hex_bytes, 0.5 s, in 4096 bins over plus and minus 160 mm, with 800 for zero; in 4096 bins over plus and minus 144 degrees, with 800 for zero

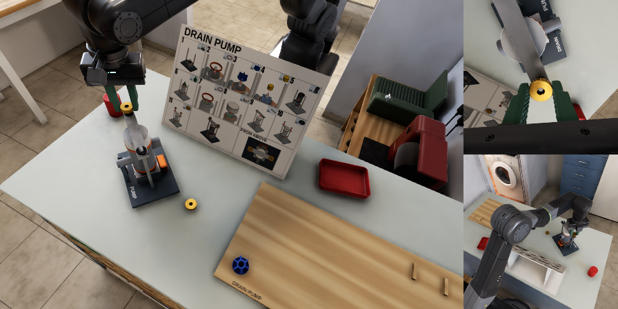R -204 439 450, 0 100 0, -99 0 -15, 28. Base. Camera 646, 7 80 59, 100 -9 0

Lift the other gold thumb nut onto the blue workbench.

8038027FE7FE7FF478D06800800800
